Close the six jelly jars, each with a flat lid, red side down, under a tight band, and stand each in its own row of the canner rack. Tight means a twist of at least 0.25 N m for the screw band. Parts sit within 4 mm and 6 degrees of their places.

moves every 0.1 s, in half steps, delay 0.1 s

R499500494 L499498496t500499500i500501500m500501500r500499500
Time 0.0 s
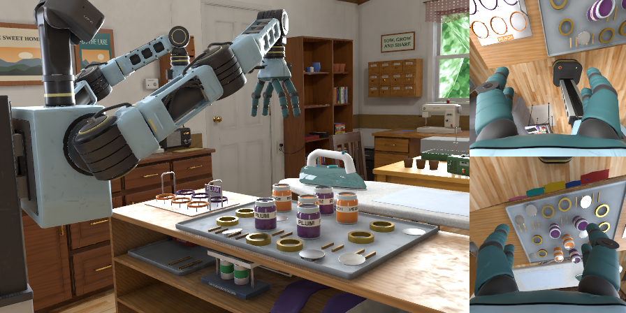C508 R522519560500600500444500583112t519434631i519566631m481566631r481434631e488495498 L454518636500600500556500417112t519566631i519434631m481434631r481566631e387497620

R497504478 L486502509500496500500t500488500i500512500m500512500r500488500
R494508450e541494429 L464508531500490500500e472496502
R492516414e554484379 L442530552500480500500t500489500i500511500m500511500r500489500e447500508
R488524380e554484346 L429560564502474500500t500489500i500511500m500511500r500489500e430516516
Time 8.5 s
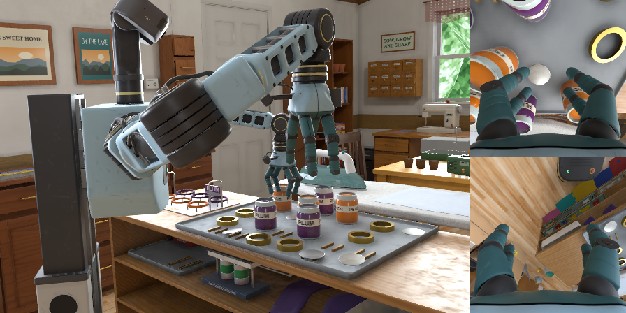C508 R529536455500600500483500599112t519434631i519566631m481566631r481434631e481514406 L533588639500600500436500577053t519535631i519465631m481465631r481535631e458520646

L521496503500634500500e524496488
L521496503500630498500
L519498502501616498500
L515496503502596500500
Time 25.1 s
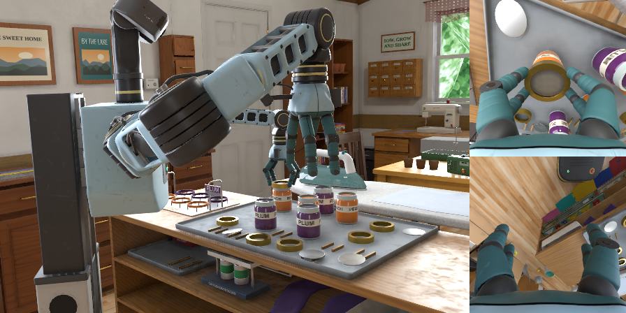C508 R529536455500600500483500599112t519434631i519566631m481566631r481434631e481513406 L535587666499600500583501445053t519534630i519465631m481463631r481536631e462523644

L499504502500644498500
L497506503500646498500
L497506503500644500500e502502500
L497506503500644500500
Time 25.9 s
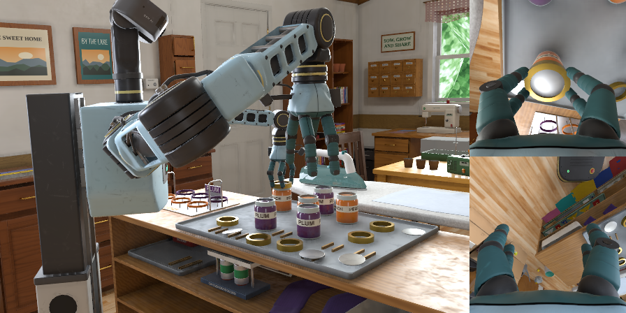C508 R529536455500600500483500599112t519434631i519566631m481566631r481434631e481513406 L534587666500600500440500420053t519534630i519465631m481463631r481536631e461524645

L499506504500644500500i501542484m501543484r501458485
L499506502500644500500i501542484m501543484r501458485
L500506502500644500500i501542484m501543484r501458485e506500499
L500506502500644500500i501542484m501543484r501458485
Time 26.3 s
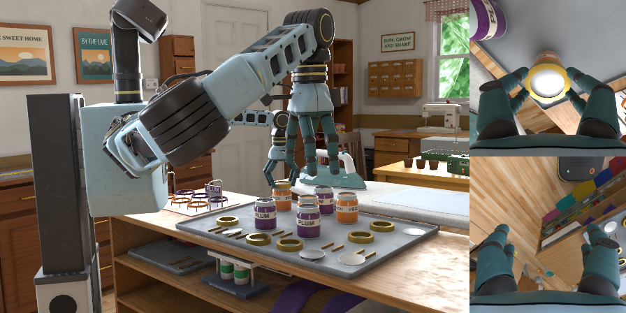C508 R529536455500600500483500599112t519434631i519566631m481566631r481434631e481513406 L534587666500600500401500489053t519534630i519465631m481463631r481536631e461524645

L500506500500646500500i501542484m501543484r501458485
L500506498500646500500i501542484m501543484r501458485
L500506498500646502500i501542484m501543484r501458485
L500506498500644502500i502542484m502543484r502458485e503504497
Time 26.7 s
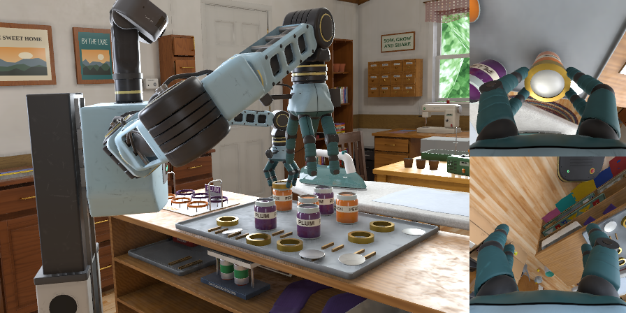C508 R529536455500600500483500599112t519434631i519566631m481566631r481434631e481513406 L534587667501600500425500566053t519534630i519465631m481463631r481536631e461524645

L499506496500644502500i502542484m502543484r502458485
L497506497500646500500i502542484m502543484r502458484
L497506497500646500500i502542484m502543484r502458484e502500500
L498506499500646502500i502542484m502543484r502458485
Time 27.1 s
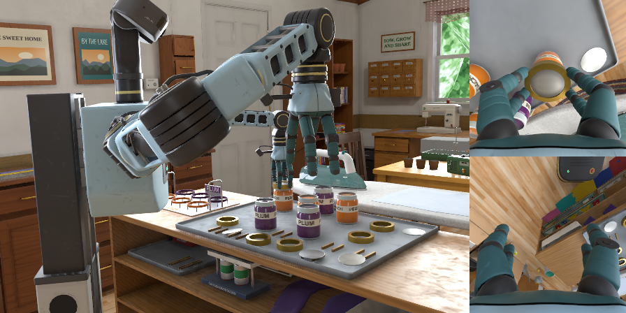C508 R529536455500600500483500599112t519434631i519566631m481566631r481434631e481513406 L535587667501600500497500600053t519534630i519465631m481463631r481536631e461525645

L496506499500642502500i502542484m502543484r502458485
L496506499500630502500i502542484m502543484r502458485
L496506499500610500500i502542483m502543484r502458484
L494506499500574500500i502542483m502543484r502458484
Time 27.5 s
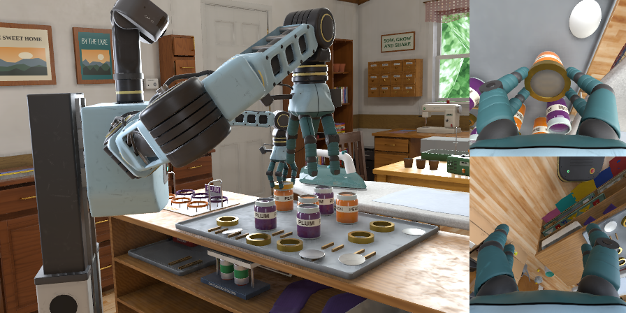C508 R529536455500600500483500599112t519434631i519566631m481566631r481434631e481514406 L535588667500600500568500573053t519534630i519465631m481463631r481536631e462525645

L494506499i502542484m502543484r502458485
Li502542484m502543484r502458484
L494506499500504502500i502542484m502543484r502458484
Li502542484m502543484r502458484
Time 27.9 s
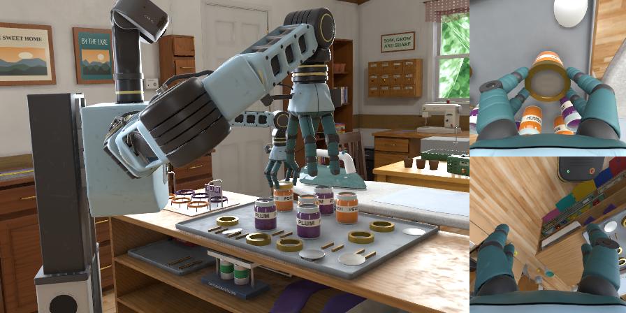C508 R529536455500600500483500599112t519434631i519566631m481566631r481434631e480514406 L535588666501600500584499555053t519534630i519465631m481463631r481536631e461526645

Li502542484m502543484r502458484
L496504499t499486498i501523495m501523495r501477495
L498500499t500499500i500499500m500499500r500499500
L498498499t500502500i500498500m500498500r500502500
Lt500503500i500496500m500496500r500503500
L498498499500496500500t500507500i500494500m500494500r500506500
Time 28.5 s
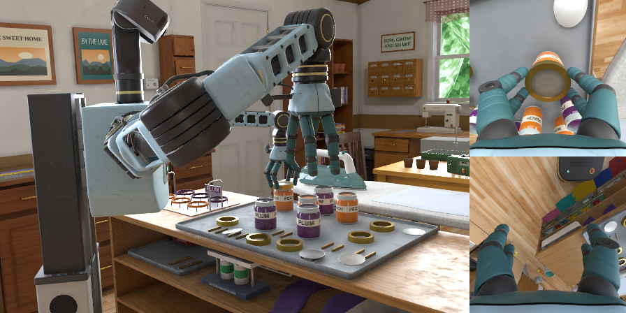C508 R529536455500600500483500599112t519434631i519566631m481566631r481434631e481514406 L535588666500600500584500554057t519537630i519463631m481461631r481539631e461526645

L498498499500488500500t499507500i500494500m500494500
L498498499500472500500m500497500r500505500e505494497
L498498500500448500500t499501500i500498500r500501500
L498498500500420500500m500501500r500499500
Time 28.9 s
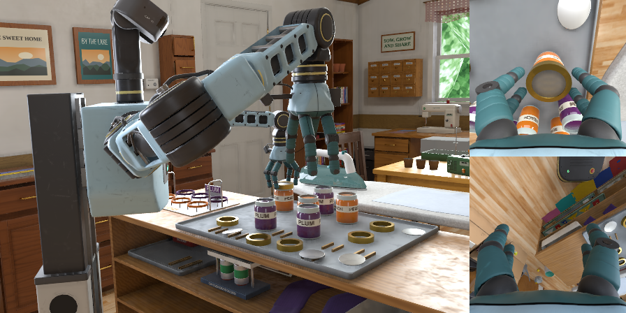C508 R529536455500600500483500599112t519434631i519566631m481566631r481434631e480514406 L535587666500600500579500562070t519544630i519458631m481456631r481544631e461526645

L498498500500392500500
L498498499500374500500
L498498499500364500500e505496497
L498500499500360500500
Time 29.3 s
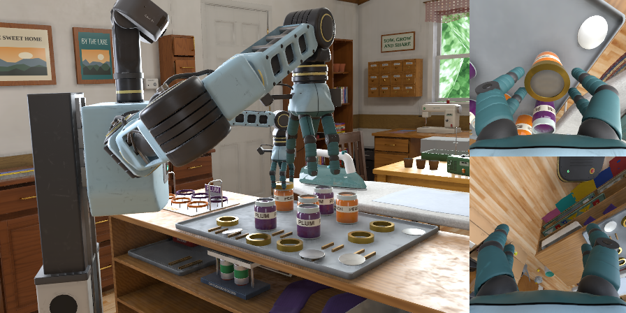C508 R529536455500600500483500599112t519434631i519566631m481566631r481434631e480513406 L535587666500600500530500596069t518543631i519457631m481457631r481543631e462525645

L498498499500360500500
L498500499500360500500
L498498499500360500500e505496497
L498500499500358498500
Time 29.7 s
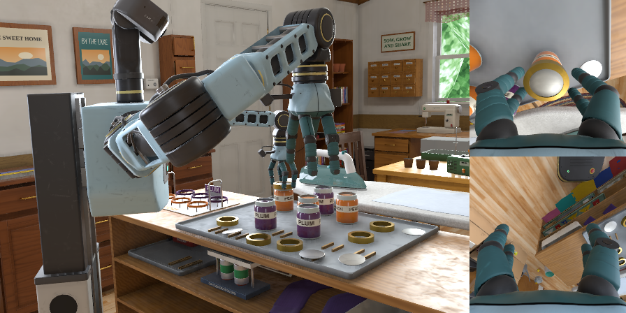C508 R529536455500600500483500599112t519434631i519566631m481566631r481434631e480513406 L535587666500600500452500588069t518543631i519457631m481457631r481543631e462525644

L498498499500358498500
L496498499500358500500
L498498500500360500500e505498497
L498500500500360500500
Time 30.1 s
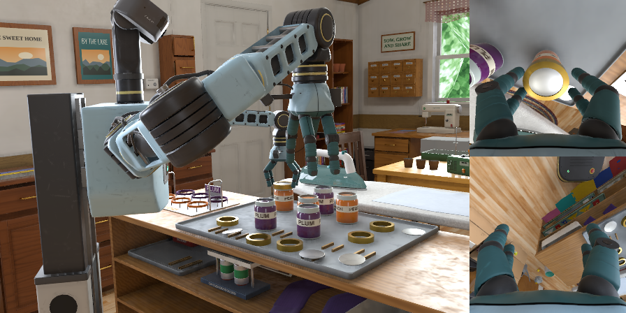C508 R529536455500600500483500599112t519434631i519566631m481566631r481434631e481514406 L535587666500600500403500525069t518543631i519457631m481457631r481543631e462524644

L498498499500360500500
L498498499500366498500e502496500
L498498499500380498500
L498498499500408500500
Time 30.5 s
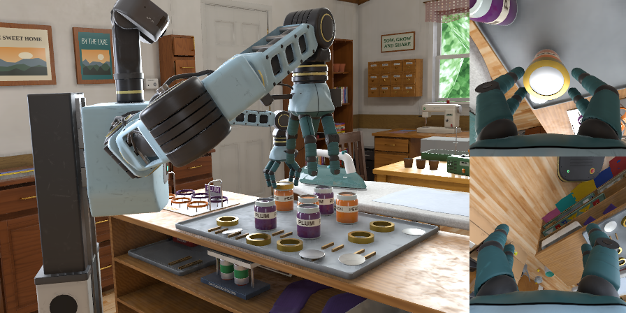C508 R529536455500600500483500599112t519434631i519566631m481566631r481434631e480513406 L535587666500600500414500449069t518543631i519457631m481457631r481543631e462524644

L498498499500446500500
hold
hold
hold
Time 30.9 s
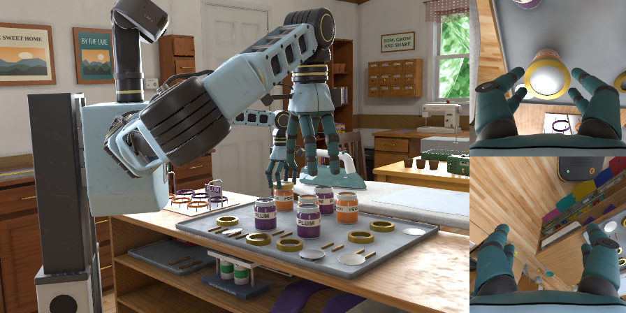C508 R529536455500600500483500599112t519434631i519566631m481566631r481434631e480513406 L535587666500600500434500425069t518543631i519457631m481457631r481543631e462524644

hold
L503500495
L506500492
hold
L503498495
hold
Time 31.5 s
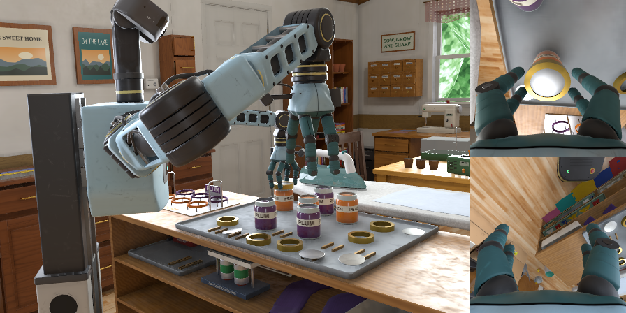C508 R529536455500600500483500599112t519434631i519566631m481566631r481434631e480513406 L536588666500600500434500425069t518543631i519457631m481457631r481543631e463524644

hold
hold
Lt500494500i500505500m500506500r500494500
hold
L498500500t500494500i500505500
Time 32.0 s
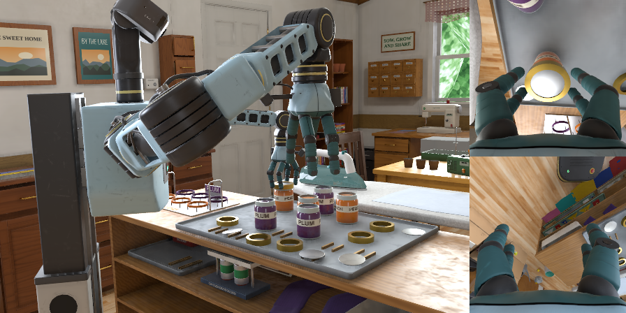C508 R529536455500600500483500599112t519434631i519566631m481566631r481434631e480513406 L536587666500600500434500425065t518540631i519459631m481459631r481541631e463524644

L498504500500504500500t500494500i500505500m500500501r500499500
L498508499500526500500i500505500
L498514499500554500500t500500501i500505500
L498518500500586500500t500495500i500508499m500510499r500490500
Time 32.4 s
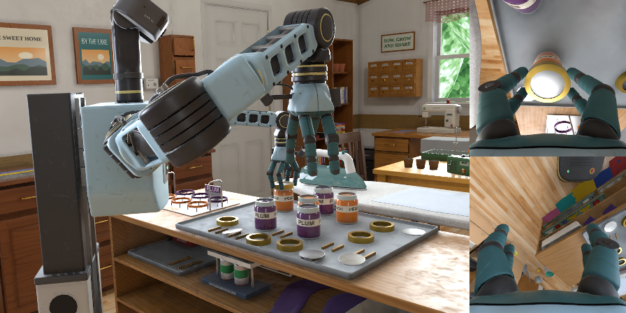C508 R529536455500600500483500599112t519434631i519566631m481566631r481434631e480513406 L536588665500600500429500430056t518535631i519463631m481459632r481540631e463524644

L498518500500606500500t500484497i500524495m500529494r500473495e505504497
L498512500500616500500t500473492i500538487m500542486r500458487e503502497
L498510500500620500500t500471491i500540485m500543485r500454484e501502498
L499510502500620500500e502506500
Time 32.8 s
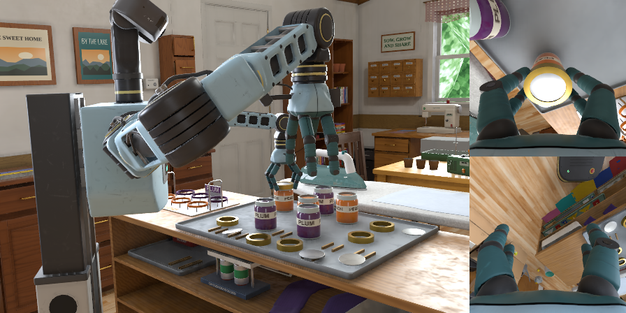C508 R528536455500600500483500599112t519434631i519566631m481566631r481434631e481513406 L536590665500600500402500481050t519533630i519467631m481463631r481538631e464525644

L500508502500622500500e502506500
L501508504500622500500m500543485e504504499
L502510501500622500500e500502498
L502510501500622500500
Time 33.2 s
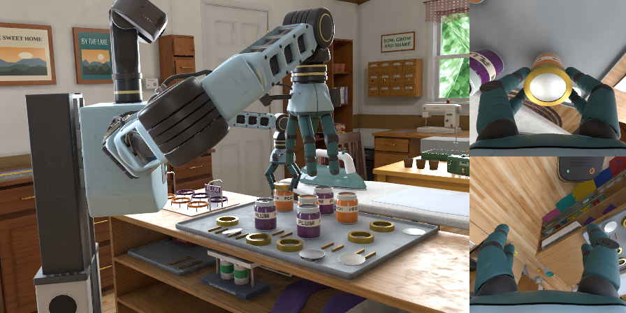C508 R528536455500600500483500599112t519434631i519566631m481566631r481434631e481513406 L536590665500600500412500548050t519533630i519467631m481463631r481538631e463525644

L502510501500620500500
L502510501500614500500
L502510501500606500500
L504510499500598500500
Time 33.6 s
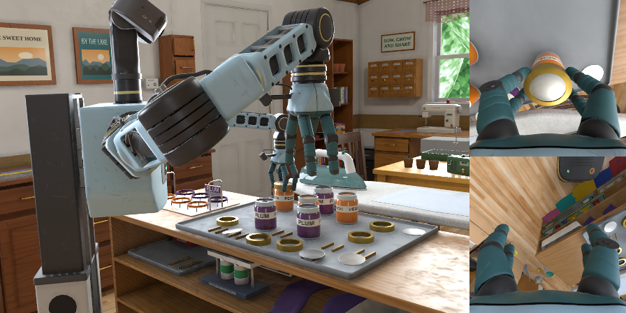C508 R528536455500600500483500599112t519434631i519566631m481566631r481434631e481513406 L535590666500600501461499592050t520533630i519467631m481463631r481538631e463526644

L504510499498592499500e501498498
L504510499498590499500e502500500
L503510497500590498500
L503510497500588500500
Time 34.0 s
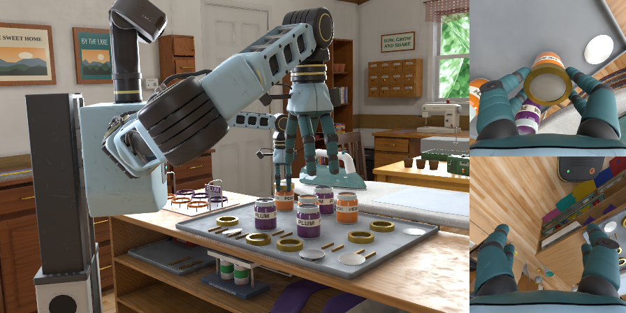C508 R528536455500600500483500599112t519434631i519566631m481566631r481434631e481513406 L535590666500600500513500599050t520533630i519467631m481463631r481538631e463526644

L503510497500588500500
L503510495498588500500
L503510495498588500500
L503510495500588500500
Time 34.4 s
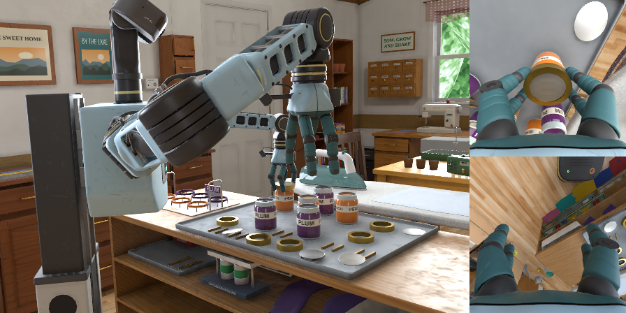C508 R529536455500600500483500599112t519434631i519566631m481566631r481434631e481513406 L536590666500600501559499580050t520533630i519467631m481463631r481538631e463526644

L501508496500584500500e501500498
L497508497500560500500e500500500
L493508497500534500500e500498500
hold
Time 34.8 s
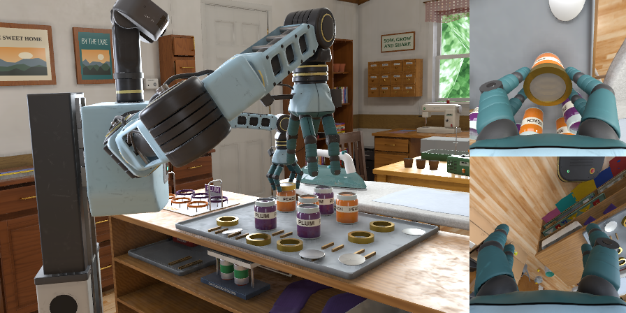C508 R529536455500600500484500599112t519434631i519566631m481566631r481434631e480513405 L537590665501600500587499549050t520533630i519467631m481463631r481538631e464526644

Li501540485m501543485r501456485
L495508503i501539485m501543484r501456484
Li501539485m501543484r501456484
L497506503t499486497i501521495m501523495r501476495
L498500500t501500500i500501500m500500501r500500501
L500498498t500502500i500498500m500498500r500502500
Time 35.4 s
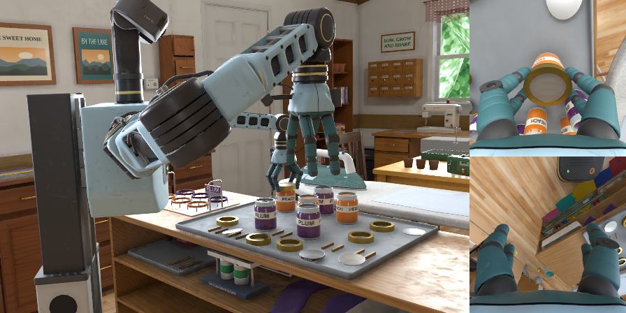C508 R529536455500600500483500599112t519434631i519566631m481566631r481434631e481514406 L537590665501600500589499546050t519533630i519467631m481463631r481538631e463526644

Lt500504500i500496500m500496500r500504500
L498498499500494500500t499508500i500492500m500494500r500506500
L498498499500488500500t499509501i500492500m500494500r500506500
L498498499500470500500t499506501i500494500m500497500r500503500
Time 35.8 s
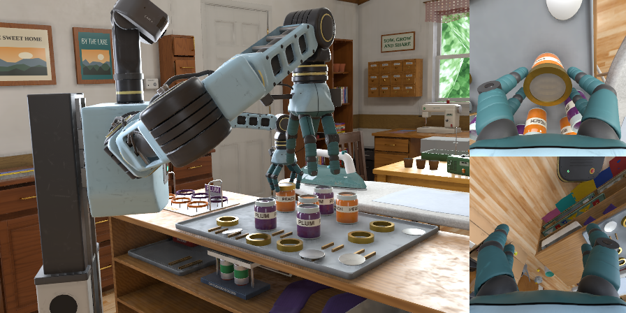C508 R529536456500600500483500599112t519434631i519566631m481566631r481434631e481514406 L537590665500600500589500546059t520538630i519462631m481459631r481542631e463526644

L498498499500448500500t499502501i500498500m500501500r500499500
L498498499500420500500t500499500
L498498499500396500500t500499500
L498498499500378500500e503498497
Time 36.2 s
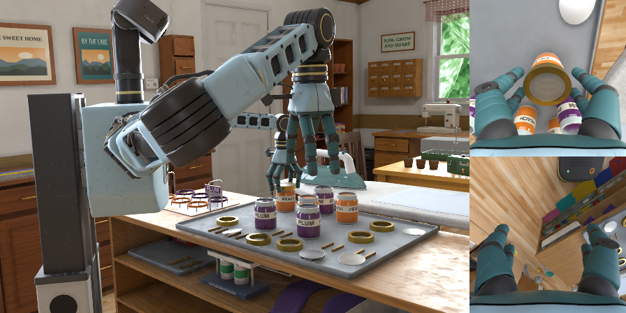C508 R529536455500600500483500599112t519434631i519566631m481566631r481434631e481514406 L537590665500600500574500567070t518543631i519457631m481456631r481544631e463526644

L498500500500368500500
L498500500500366500500
L498498499500364500500e507494496
L498498499500364500500
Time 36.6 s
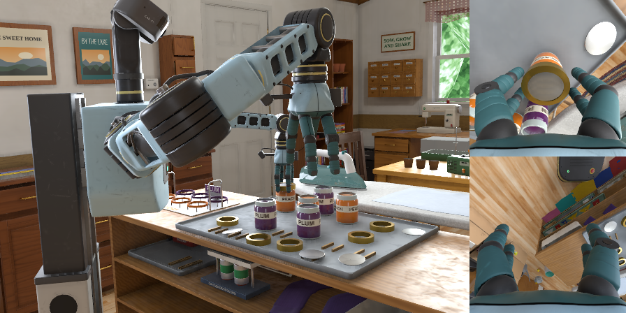C508 R529536455500600500483500599112t519434631i519566631m481566631r481434631e480514406 L537590665500600500512500599069t519543631i519457631m481457631r481543631e463526644

L498498499500364498500
L498500499500366498500
L498500499500366500500
L498498499500364500500e507496496
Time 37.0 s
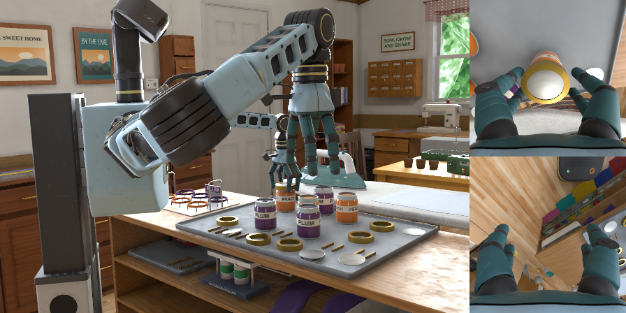C508 R529536455500600500483500599112t519434631i519566631m481566631r481434631e480513406 L537590665500600500439500579069t519543631i519457631m481457631r481543631e463525644

L498498499500364500500
L498498500500364498500
L498500500500364498500
L498498500500372498500e503494497
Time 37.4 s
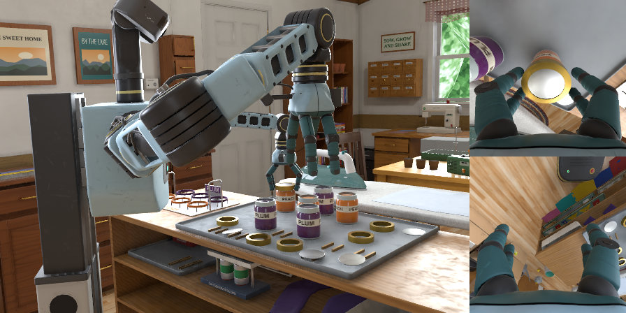C508 R529536455500600500483500599112t519434631i519566631m481566631r481434631e480513406 L537590665500600501401500513069t519543631i519457631m481457631r481543631e464525644

L498498499500384500500
L498498499500410500500
L498498499500446500500
hold
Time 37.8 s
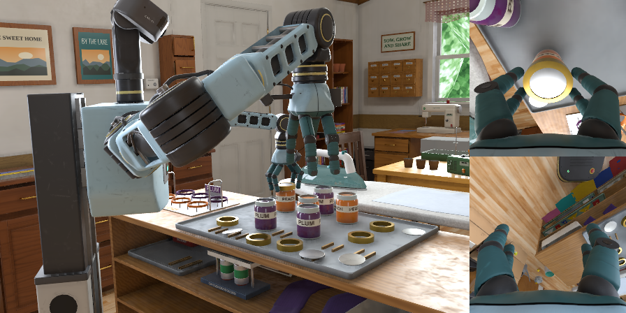C508 R529536455500600500483500599112t519434631i519566631m481566631r481434631e480514406 L537590665500600500415500448069t519543631i519457631m481457631r481543631e464524643

hold
hold
hold
L501492494
L504484489
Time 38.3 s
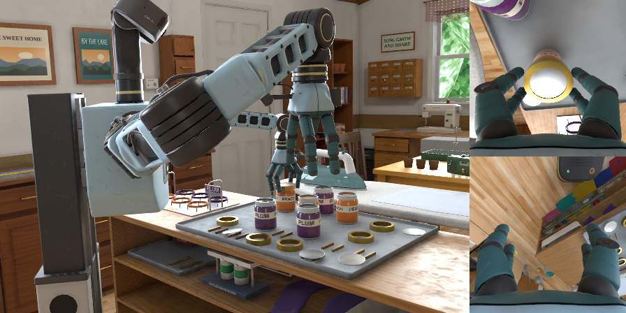C508 R529536455500600500483500599112t519434631i519566631m481566631r481434631e480514406 L537590665500600500420500439069t519543631i519457631m481457631r481543631e464524643

L504484489
hold
hold
hold
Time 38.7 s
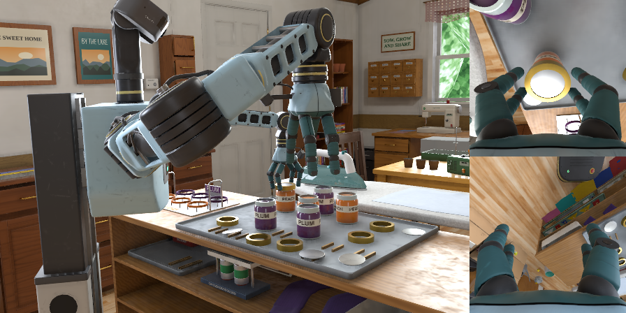C508 R529536455500600500483500599112t519434631i519566631m481566631r481434631e480514406 L537588664500600500420500440069t519543631i519457631m481457631r481543631e464524643

hold
Lt500495500i500506500m500505500r500494500
hold
L498500499t500495500
L498504499500504500500t500495500i500505500m500505500r500495500
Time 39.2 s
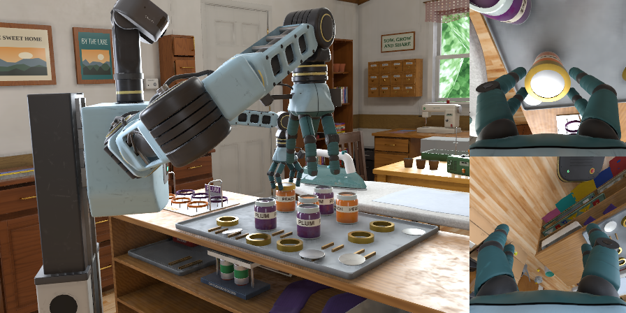C508 R529536455500600500483500599112t519434631i519566631m481566631r481434631e480514406 L537588664500600500420500440061t519539631i519461631m481460631r481539631e464524643

L498512499500526500500t500495500i500505500m500499500r500499500
L498520499500556500500t500495500i500500501
L498528500500590500500t500495499i500509499m500510499r500490499
L498530500500614500500t500485497i500526495m500529495r500472495
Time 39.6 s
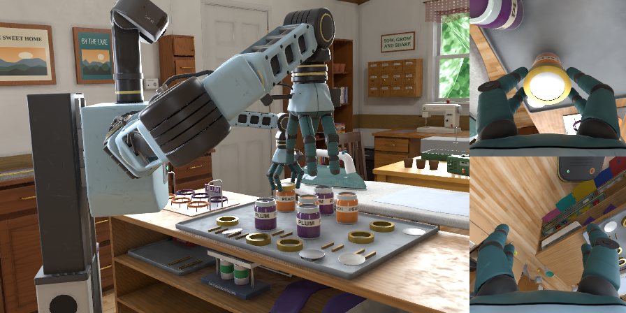C508 R529536455500600500483500599112t519434631i519566631m481566631r481434631e480514406 L537590663500600500411500455055t519535631i519463631m481459631r481540631e464524643

L499522502500628498500t500475493i500540486m500544486r500457486e506510499
L498516500500634500500t500474492i500541484m500545484r500455484e506506499
L498510500500636500500i500538485r500455483e504504499
L498510500500638500500i500537486e502506500
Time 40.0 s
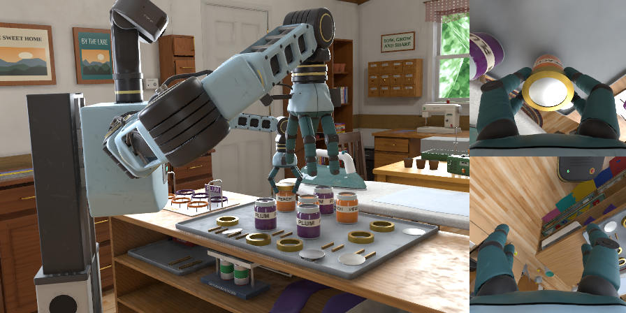C508 R529536455500600500483500599112t519434631i519566631m481566631r481434631e481513406 L537593664500600501403500524044t520530629i519469630m481464631r481537630e464526643

L498510500500638500500t499478494m500541486r500457485e502504500
L496510501500636502500m500541485e502504500
L496510501500624502500e501504498
L496510501500612502500e504506499
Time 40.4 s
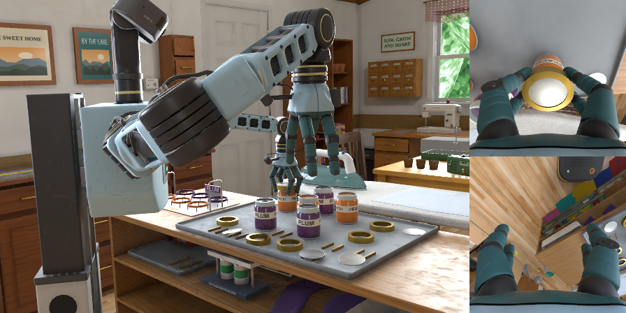C508 R529536455500600500483500599112t519434631i519566631m481566631r481434631e481514406 L538593663501600500448500585044t520530629i519470630m481464631r481537630e464526643

L496510501500600502500e506506499
L496510501500594502500e503504497
L496510501500592502500
L496510501500590502500
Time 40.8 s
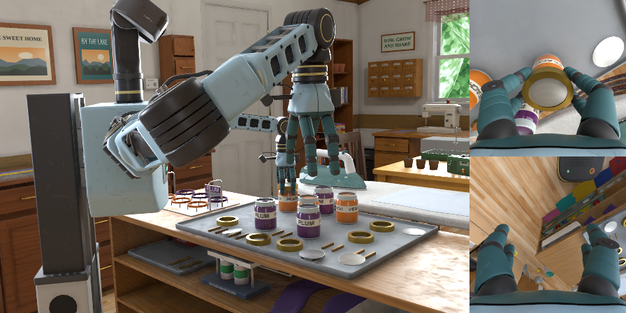C508 R529536455500600500483500599112t519434631i519566631m481566631r481434631e481513406 L538593663501600500502500600043t520530629i519470630m481464631r481537630e464527643

L494510501500590502500
L495510503502588501500
L495510503502590501500
L497510503502590500500
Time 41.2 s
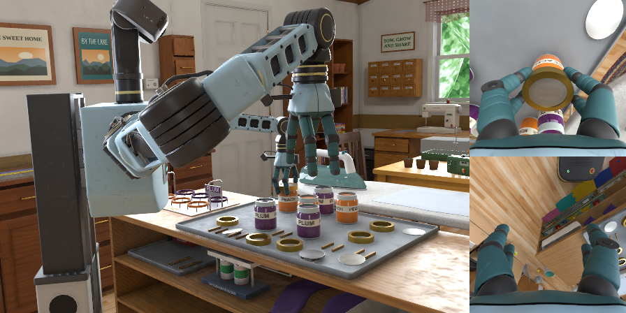C508 R529536455500600500483500599112t519434631i519566631m481566631r481434631e481514406 L538593663501600500550500586043t520530629i519470630m481464631r481537630e464527643

L497512503500590500500e504502501
L497512505502584500500e502500500
L497512505502560501500
L497510505502534501500
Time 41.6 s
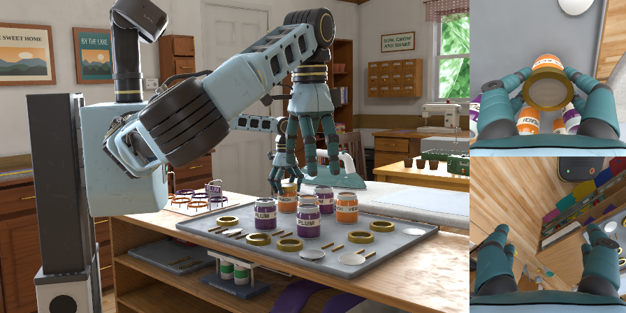C508 R529536455500600500483500599112t519434631i519566631m481566631r481434631e481513406 L538593663501600499585500552043t520529629i519470630m481464631r481537630e464527643

hold
Li501536486m501541485r501457484
hold
hold
L499504502t499489498i501519495m501522496r501477496
